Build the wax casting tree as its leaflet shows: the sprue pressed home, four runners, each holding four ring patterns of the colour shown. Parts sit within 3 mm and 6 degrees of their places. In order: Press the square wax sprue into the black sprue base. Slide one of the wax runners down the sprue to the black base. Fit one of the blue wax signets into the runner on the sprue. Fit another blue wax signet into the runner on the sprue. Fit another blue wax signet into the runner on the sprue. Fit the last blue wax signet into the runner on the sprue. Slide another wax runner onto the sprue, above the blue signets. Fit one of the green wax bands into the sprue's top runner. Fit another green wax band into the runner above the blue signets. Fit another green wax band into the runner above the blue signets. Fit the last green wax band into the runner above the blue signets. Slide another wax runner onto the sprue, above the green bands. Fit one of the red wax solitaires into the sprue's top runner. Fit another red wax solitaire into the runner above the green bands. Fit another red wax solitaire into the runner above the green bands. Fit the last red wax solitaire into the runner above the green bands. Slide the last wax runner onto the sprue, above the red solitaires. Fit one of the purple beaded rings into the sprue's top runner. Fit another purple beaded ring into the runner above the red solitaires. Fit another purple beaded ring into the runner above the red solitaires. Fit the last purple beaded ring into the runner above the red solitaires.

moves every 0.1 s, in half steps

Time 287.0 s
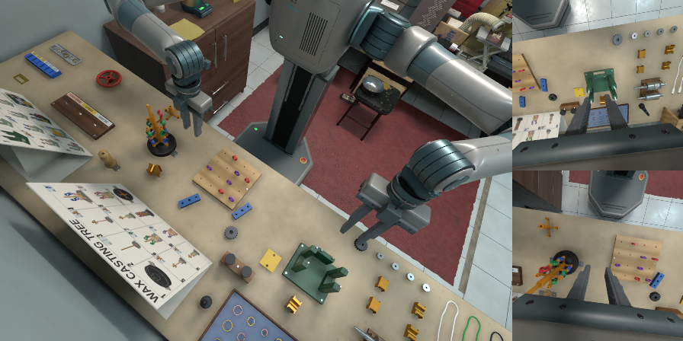C561 R472670370497600498581501442035e423605441 L578644285485597479581500442035e668590335

R581562383
R580562381
R580562381
R580562384
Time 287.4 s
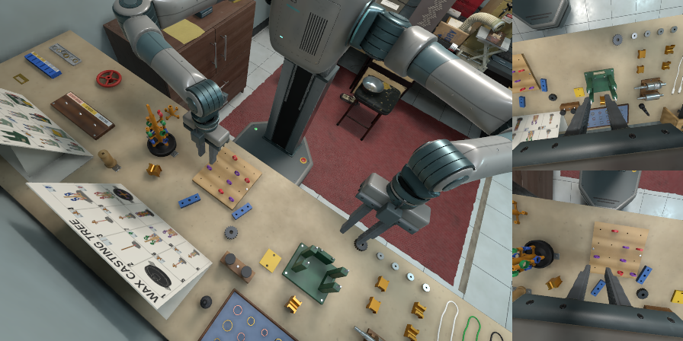C561 R485679350498600498581501442035e437611422 L578644285485597479581500442035e668590335

R570566396
R558572416
R538580443
R520584470
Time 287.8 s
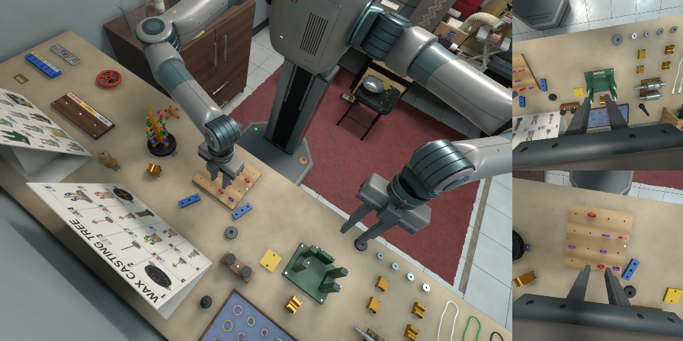C561 R495690335498600498581501442035e451616410 L578644285485597479581500442035e668590335

R506582490
R500572500
R499550502
R500528503
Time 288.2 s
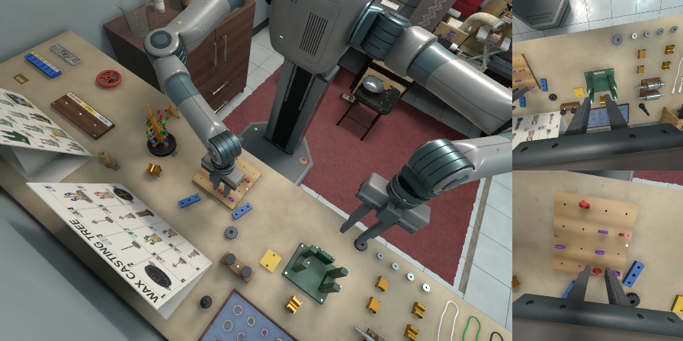C561 R496702333498600497581501442035e454623409 L578644285485597479581500442035e668590335

hold
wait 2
R499500504
hold
hold
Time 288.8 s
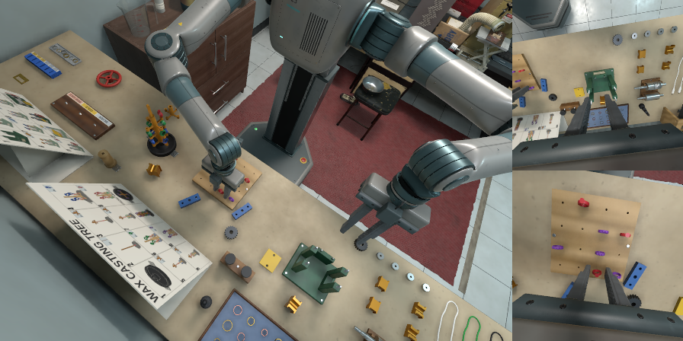C561 R496703333498600497581500442035e454624410 L578644285485597479581500442035e668590335

hold
hold
R499500504500500500465
hold
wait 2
